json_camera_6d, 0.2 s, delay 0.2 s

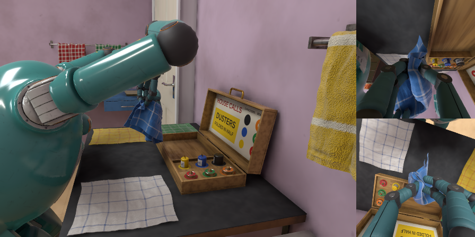R -106 -56 853, -15 97 19, -55 -24 80, 0, tips 0 4 144, 12 23 145, -12 19 145. L -108 9 976, 7 92 -38, 99 -1 16, 0, tips 0 8 147, 12 -6 148, -12 -4 148. Base. Camera 413, 2 -97 -25
{"right": {"position": [-0.106, -0.056, 0.853], "rotation": [-0.822, -0.017, -0.569, -0.549, -0.242, 0.800], "gripper": 0.000, "thumb": [0.000, 0.004, 0.144], "index": [0.012, 0.023, 0.145], "middle": [-0.012, 0.019, 0.145]}, "left": {"position": [-0.108, 0.009, 0.976], "rotation": [-0.137, 0.392, 0.910, 0.988, -0.015, 0.156], "gripper": 0.000, "thumb": [0.000, 0.008, 0.147], "index": [0.012, -0.006, 0.148], "middle": [-0.012, -0.004, 0.148]}, "base": [0.000, 0.000, 0.000]}

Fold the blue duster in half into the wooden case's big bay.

{"right": {"position": [-0.102, -0.043, 0.860], "rotation": [-0.660, 0.060, -0.748, -0.741, -0.212, 0.637], "gripper": 0.000, "thumb": [0.000, 0.005, 0.143], "index": [0.012, 0.023, 0.146], "middle": [-0.012, 0.018, 0.145]}, "left": {"position": [-0.114, 0.001, 0.993], "rotation": [-0.163, 0.266, 0.950, 0.985, -0.016, 0.173], "gripper": 0.000, "thumb": [0.000, -0.001, 0.143], "index": [0.012, 0.000, 0.145], "middle": [-0.012, 0.005, 0.145]}, "base": [0.000, 0.000, 0.001]}
